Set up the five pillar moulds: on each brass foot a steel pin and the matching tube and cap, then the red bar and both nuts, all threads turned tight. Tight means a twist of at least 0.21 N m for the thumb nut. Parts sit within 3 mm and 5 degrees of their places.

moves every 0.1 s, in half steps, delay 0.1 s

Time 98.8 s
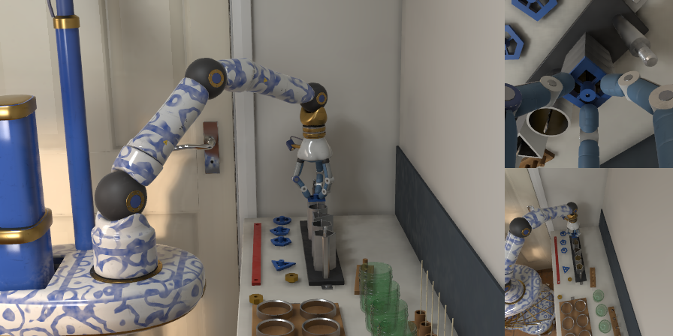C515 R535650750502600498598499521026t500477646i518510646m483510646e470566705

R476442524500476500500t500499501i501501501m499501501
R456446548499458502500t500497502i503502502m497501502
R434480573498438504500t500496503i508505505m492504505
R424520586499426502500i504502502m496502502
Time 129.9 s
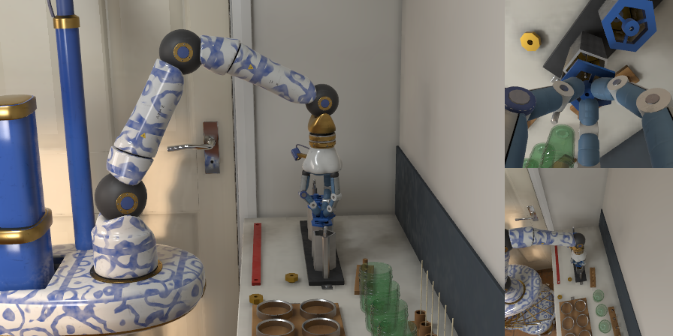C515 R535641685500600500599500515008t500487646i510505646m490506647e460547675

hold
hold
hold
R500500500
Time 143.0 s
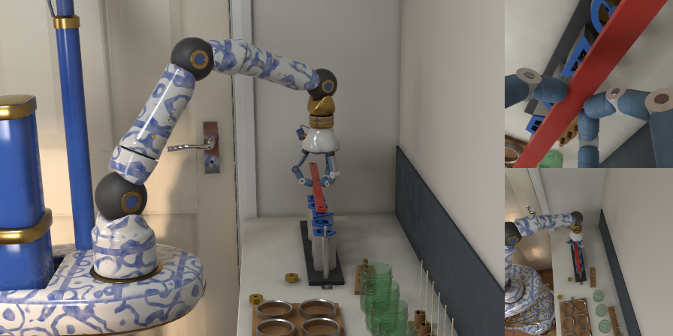C515 R537638718499600500600501502013t500472631i501504630m490505629e465552687

R500524500
hold
R498500499500498500500
hold
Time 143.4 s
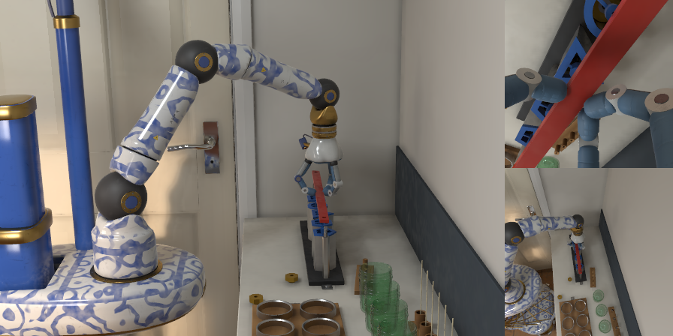C515 R538642718500600500600500502013t500472631i501504630m490505629e467554688

hold
hold
R500502500499500497500
R500508500499498497500
R499510502501496498500
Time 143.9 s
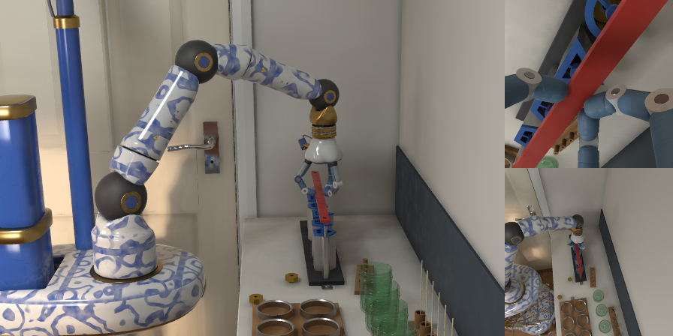C515 R538643718501600500600499503013t500472631i501504630m490505629e467554688

R499508502501498498500
R500508500
R500510500
R500510500
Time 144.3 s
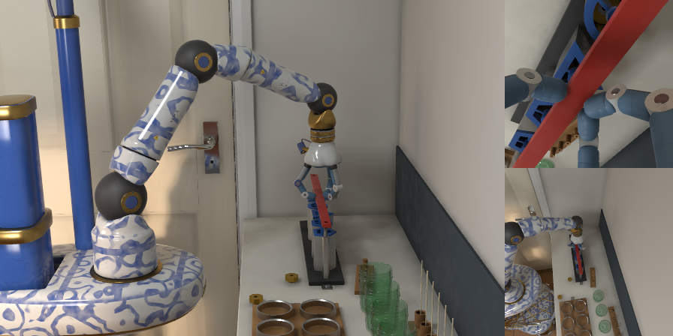C515 R538645718502600500600498504013t500472631i501504630m490505629e467554689

R500510500
R500510500
R500508500
R498508499
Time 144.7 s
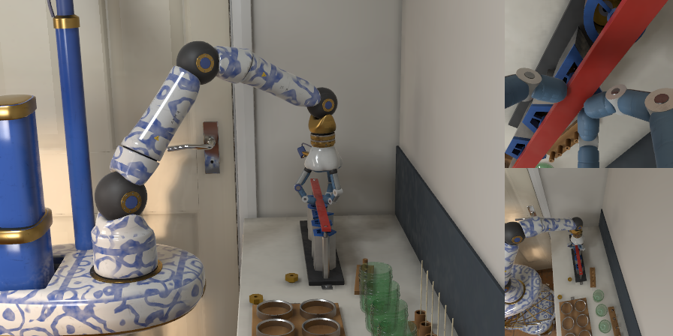C515 R538648718502600500600498504013t500472631i501504630m490505629e467555689

R498510499
R500510500
R500510500
R500506500
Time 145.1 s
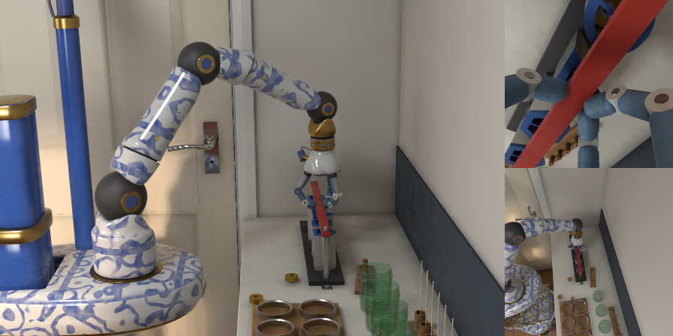C515 R538650718502600500600498504013t500472631i501504630m490505629e468555689

hold
hold
R498500499m509495493
Rt500506497i500497496m503499497
R500498500t500500499i515506502m491506502
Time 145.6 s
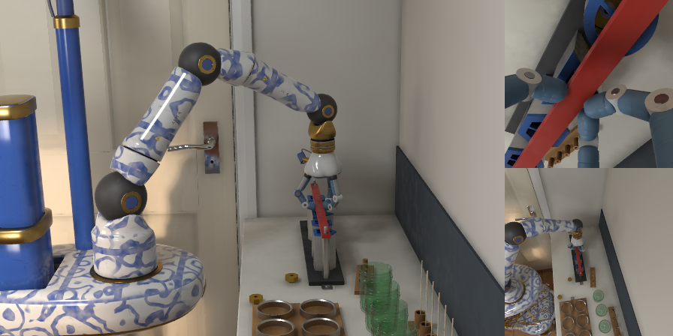C515 R538651718502600500600498504013t500472631i501504630m490505629e468556690

Rt500496501i522509502m483510503
Rt500495502i523510503m483510504
Rt500496502i516508502
Ri508505501
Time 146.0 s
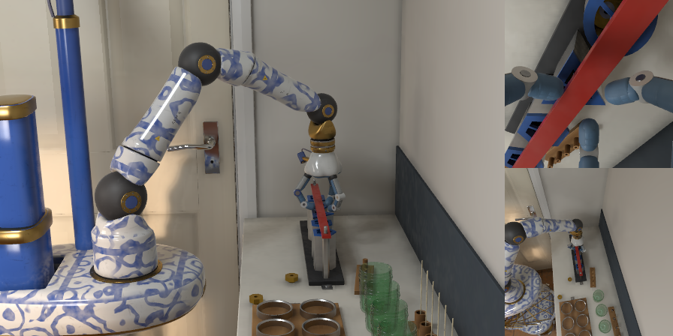C515 R538651718502600500600498504041t500468633i522513632m475514632e468556690

Rt500500499
Rt500501499i501501500
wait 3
R500498500
hold
R500494500
R499478497e490494502
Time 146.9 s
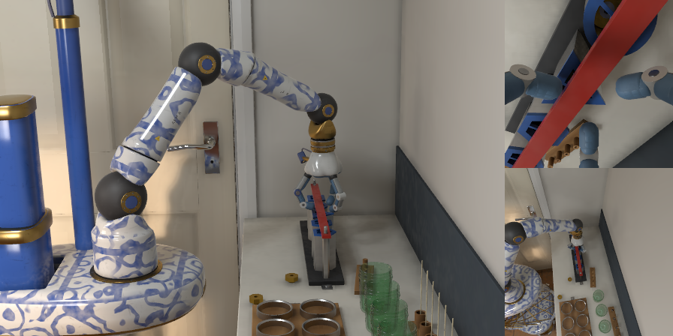C515 R538651718502600500600498504048t500468632i528516633m472516633e468556690

R498460495t500503500i497498500m503498500
R490444482t500502500i497498499m503498499
R480440458501500498500t500507498i490494495m510494495
R464458424t500502500i498499500m502499500
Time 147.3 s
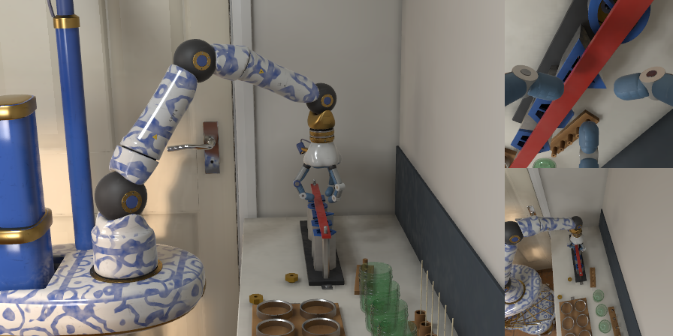C515 R537643717502600500600498504044t500470632i526515633m474515633e465553688

R452482402503500499500t500505499i493496498m507496498
R447504393t500499501i503502502m497502502
R446520392502502501500
R449542398502502501500i504502502m496502502
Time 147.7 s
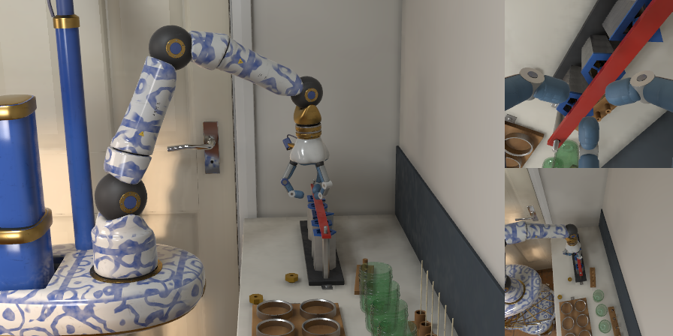C515 R528638697504600502600496504032t500474632i520512631m480512631e453544676

R456562408
R465584427501502498500
R474598446
R484596467
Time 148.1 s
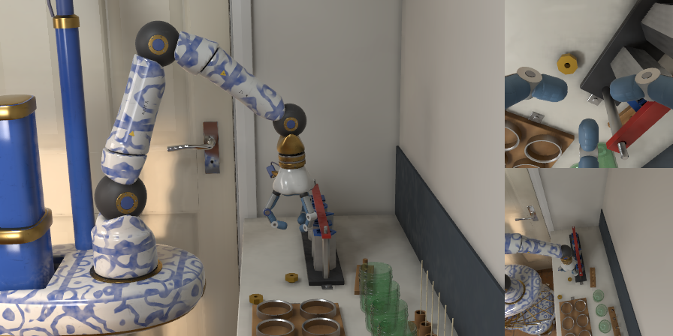C515 R518652677505600504600495503039t500472632i524514633m476514633e449542670

R492584483500500500500
R496564494
R499544497
R500522500
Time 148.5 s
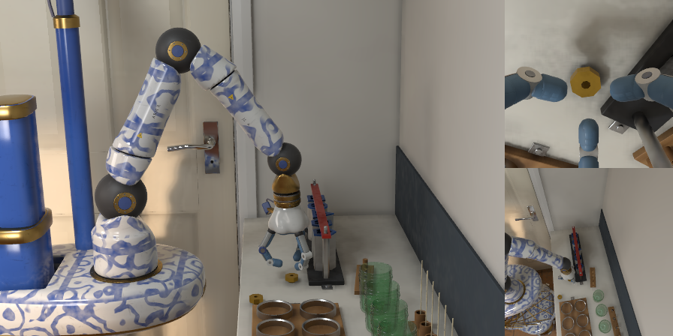C515 R516670672505600504600495502039t500472632i524514633m476514633e460546671

hold
hold
hold
R500502500
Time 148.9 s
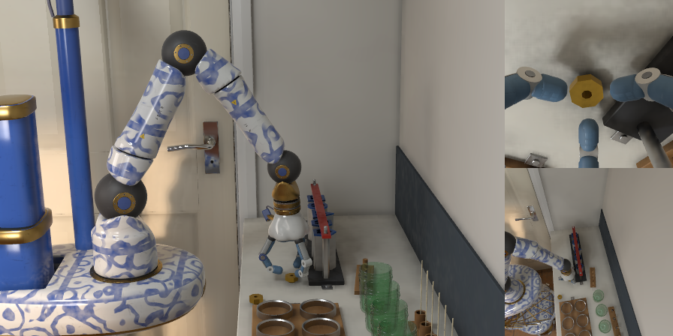C515 R516673672505600504600495503039t500472632i524514633m476514633e462547671

R498518499
R498530499t500504500i498499500m502499500
R500522500t500506500i496498500m504498500
R500510500i496498500m504498500
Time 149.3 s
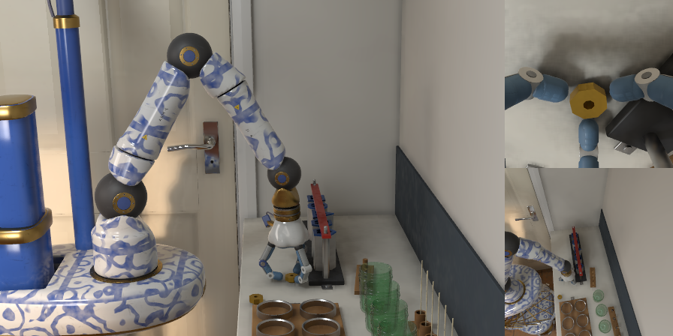C515 R515677672505600504600495503036t500474632i523513633m477513633e464549672

Rt500503500i496498500m504498500
Rt500502500i496497500m504498500
Rt500502500i496497500m504498500
Rt500499500i499499499m501499499
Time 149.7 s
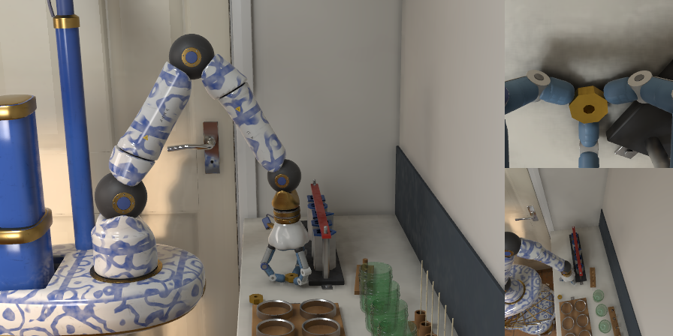C515 R516678672505600504600495503028t500478633i519511633m481511633e465549672

Rt500501498i495498497m505497497
Rt500504497i492496495m508496495
Rt500506496i491496494m509495494
Rt500505497i492496495m508496495
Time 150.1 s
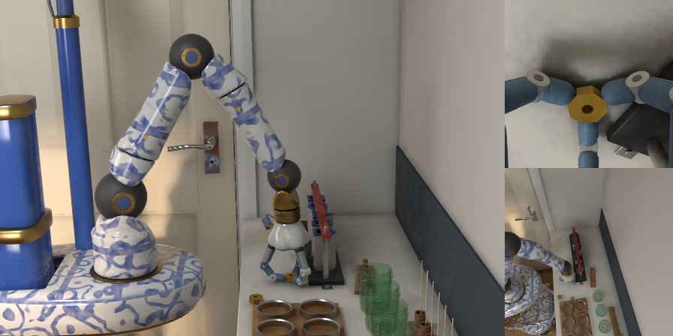C515 R516678672505600504600495503026t500478632i518510632m482510632e465549672

R500496500
R498478499
R499454502500496500500
R502426510500488500500
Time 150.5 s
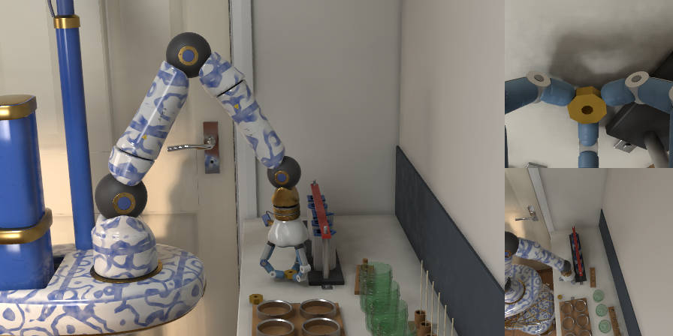C515 R515675672505600504600495503025t500479631i517510632m482510632e464548671

R505404522500482500500
R509392544499472502500
R513392567499464502500
R520406592497460501500
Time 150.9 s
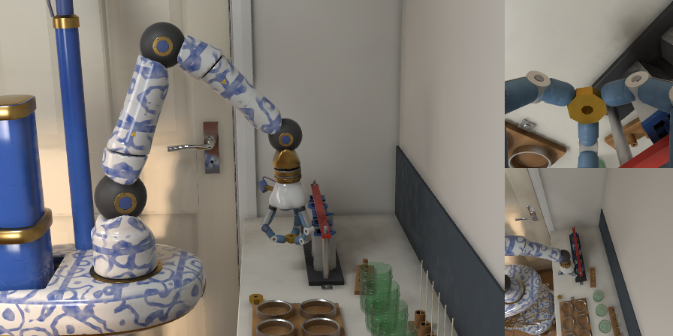C515 R517653679504600505598495520025t500479631i517510632m482510632e451542670

R523424609499456502500
R527444620499454502500
R526458626499452502500
R527468631501450503500e542526554
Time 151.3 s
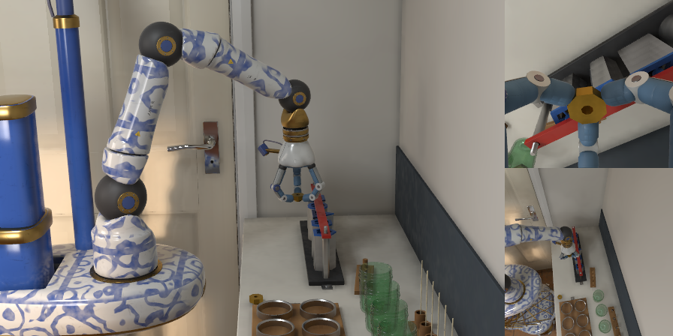C515 R522638703502600504586497552025t500479631i517510632m482510632e450543674

R528478631502450501500
R528488631502452501500
R528492631502456501500
R529500634502458501500
